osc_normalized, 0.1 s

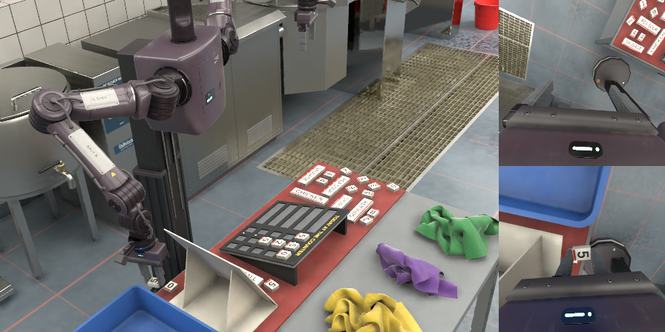R 143 -508 60, 10 2 -100, -99 4 -10, 33. L 311 458 404, 0 0 -100, 0 -100 0, 110. Base. Camera 852 -1497 1145, -32 78 -53, 94 35 -6

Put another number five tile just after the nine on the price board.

[-0.006, 0.115, 0.000, -0.096, -0.036, 0.135, 0.56, -0.002, 0.004, -0.001, 0.000, 0.000, 0.000, -1.00, 0.000, 0.000, 0.000]
